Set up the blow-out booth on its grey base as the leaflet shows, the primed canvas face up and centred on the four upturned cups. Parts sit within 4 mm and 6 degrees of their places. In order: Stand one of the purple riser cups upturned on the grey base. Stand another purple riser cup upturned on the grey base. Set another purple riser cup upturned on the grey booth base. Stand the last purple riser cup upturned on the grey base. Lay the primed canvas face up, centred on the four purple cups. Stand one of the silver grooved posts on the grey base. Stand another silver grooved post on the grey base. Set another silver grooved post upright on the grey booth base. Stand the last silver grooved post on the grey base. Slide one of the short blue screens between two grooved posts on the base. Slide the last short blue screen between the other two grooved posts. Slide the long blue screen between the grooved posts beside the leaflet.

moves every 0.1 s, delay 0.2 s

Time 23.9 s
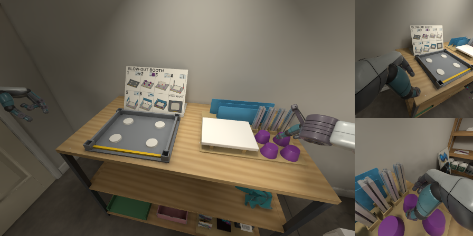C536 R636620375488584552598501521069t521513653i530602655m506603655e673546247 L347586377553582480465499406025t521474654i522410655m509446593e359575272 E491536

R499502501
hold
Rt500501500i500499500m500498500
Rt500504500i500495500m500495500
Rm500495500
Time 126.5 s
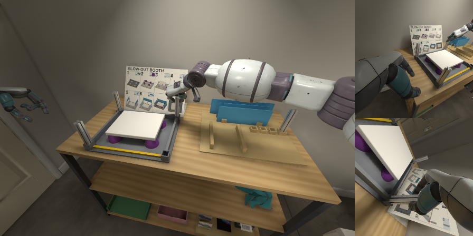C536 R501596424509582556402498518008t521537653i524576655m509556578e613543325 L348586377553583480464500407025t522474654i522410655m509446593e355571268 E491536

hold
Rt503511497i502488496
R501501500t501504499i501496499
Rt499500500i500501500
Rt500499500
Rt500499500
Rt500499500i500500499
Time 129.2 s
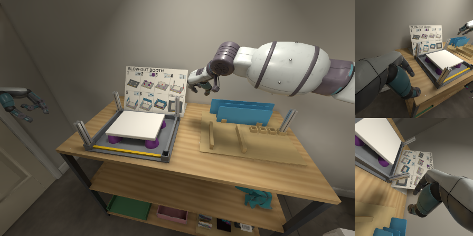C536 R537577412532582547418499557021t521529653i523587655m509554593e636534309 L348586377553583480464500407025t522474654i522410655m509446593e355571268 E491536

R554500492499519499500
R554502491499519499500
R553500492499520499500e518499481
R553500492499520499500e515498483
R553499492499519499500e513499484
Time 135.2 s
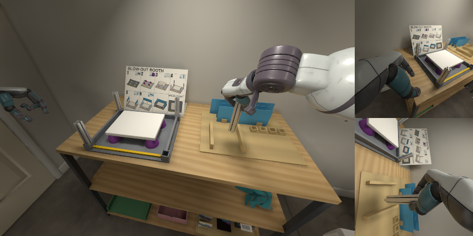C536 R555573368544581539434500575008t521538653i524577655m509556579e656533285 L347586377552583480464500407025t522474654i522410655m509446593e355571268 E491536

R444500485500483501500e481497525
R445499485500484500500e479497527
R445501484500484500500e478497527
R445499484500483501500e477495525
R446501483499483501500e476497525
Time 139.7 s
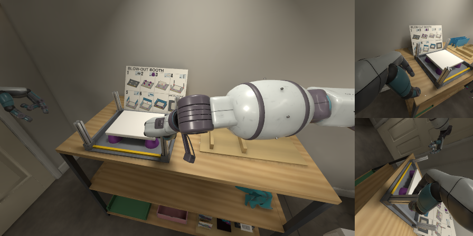C536 R488595350510582557402499518008t522538653i523577655m509556579e623543319 L348586377553583480464500407025t522474654i522410655m509446593e355571268 E491536

Rt499500500i500499500
Rt500499500i500501500
hold
Rt501500500i500501500
Rt501499500i500501500
Rt500495500i499505500m500500501
Rt500491499i499509499m500500502
Rt500491500i499509500m500498509
Rt499495500m500499511
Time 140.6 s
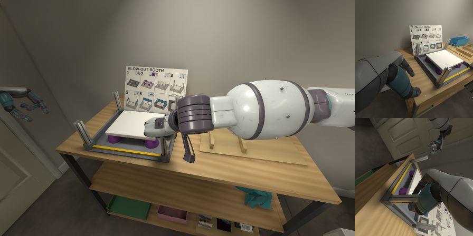C536 R488595350510582557402499518017t522532653i523584655m509555580e623543319 L348586377553583480464500407025t522474654i522410655m509446593e355571268 E491536

Rm500499509
Rm499501505
R500496498
R499487494m500500502
R498478490m500500501
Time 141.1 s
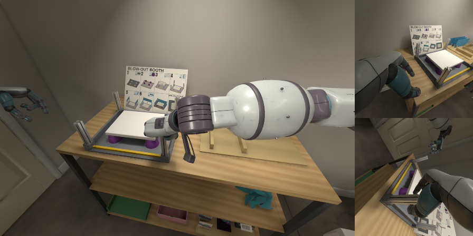C536 R488595350510582557402499518025t521527653i522589655m508554591e623543319 L347586377553583480464500407025t522474654i522410655m509446593e355571268 E491536

R497473487
R497468487e496478502
R498463488e496475501
R499464490e497477500
R499472493e498483500
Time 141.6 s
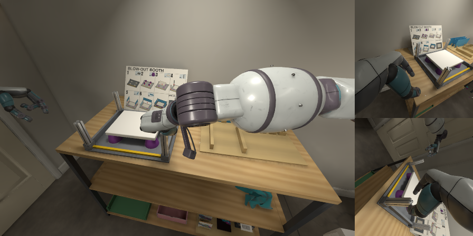C536 R487582345509582557402499518025t521527653i522590655m508554593e622534319 L348586377553583480464500407025t522474654i522410655m509446593e355571268 E491536

R499483496e498487500
R499492499e500493500
Re500497500
hold
R500500500
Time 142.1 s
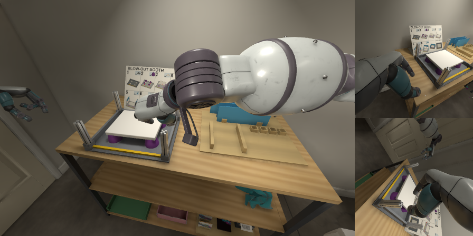C536 R487571342510582557402499518025t521527653i522590655m508554593e621528319 L347586377553583480464500407025t522474654i522410655m509446593e355571268 E491536

Rt500499500i500502500m500500501
Rt500491502i501512502m500499512
Rt500476502i503523502m498516540
Rt501470500i502531499m497551556
Rt501471497i506525497m498566545
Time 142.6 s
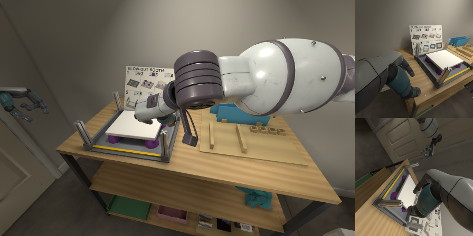C536 R487572342510582557402499518043t521516655i523603657m508555611e621528319 L348586377553583480464500407025t522474654i522410655m509446593e355571268 E491536

Ri505515496m500551518
Rt500491498m500526501
Rm500514499
hold
R505502504500502500500t500503501i501500499m500493500
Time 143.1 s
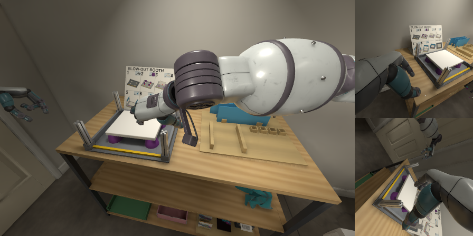C536 R487572342510582557402499518118t522487652i529624655m506626654e621528319 L348586377553583480464500407025t522474654i522410655m509446593e355571268 E491536

R514505510500506500500t500507501i501497499m500488500
R525508518500510501500t500510501i501495499m500489500
R535510525500514501500t499511500i500494498m500491500
R540512530500518501500t499510500i500493499m500491500e521509486
R542511531500519501500t500510500i500492500m500490500e518507486
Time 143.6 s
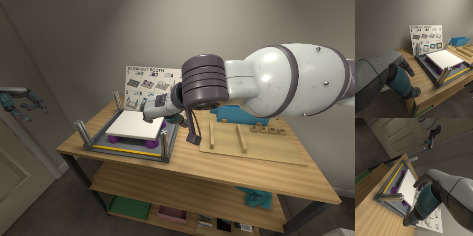C536 R499576350518582554406498535095t521499653i530616654m506614654e627532316 L347586377553583480464500407025t522474654i522410655m509446593e355571268 E491536

R541509532500519501500t500510500i500490500m500489500e516506487
R541508533500519500500t500511500i500489500m500489500e515503488
R541505533500519500500t500511500i500489500m500489500
R541504533500520501500t500510500i500490500m500489500
R540505532500520501500t500510500i500490500m500489500
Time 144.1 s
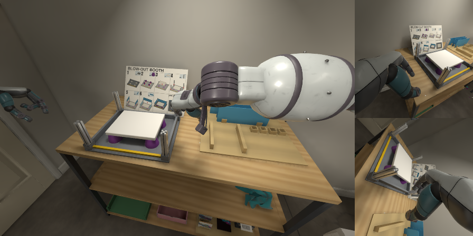C536 R521580367534583544424497565062t521516653i530600654m506596654e636535309 L347587377553583480464500407025t522474654i522410655m509446593e355571268 E491536

R539502534500520500500t500509500i500490500m500490500e506502496
R539503534500519500500t500509500i500489500m500490500e503498497
R539503533500519500500t500510500i500489500m500489500
R540501533500519500500t500510500i500489500m500495500
R541503533500520500500t500511500i500490500m500495500
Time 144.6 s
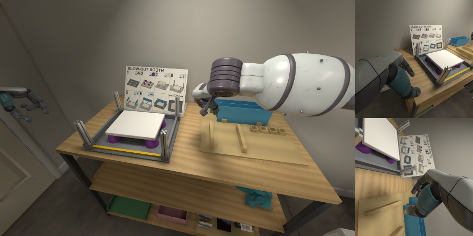C536 R541581382545584531448496585034t521529653i530585654m506581655e639536306 L348586377553583480464500407025t522474654i522410655m509446593e355571268 E491536

R541503534500520501500t500506500i500495500m500497500e499500501
R540503534500519501500t500504500i500497500m500497500e498499502
R541504533500518500500m500499500e497501503
R541508532500518500500t500506498i500495499m500498499e496504504
R541512530501517500500t500501500i500499500m500499500e497504503
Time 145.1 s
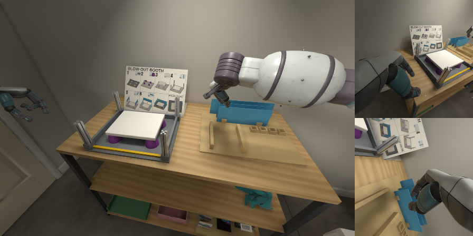C536 R563583399551585512481497598017t521538654i530575655m506576655e639537306 L348586377552583480464500407025t522474654i522410655m509446593e355571268 E491536

R540516526501515500500t500501500i500501500
R539520522500513500500
R537521519500511500500
R532521514501508499500
R524518510501505499500e502504498
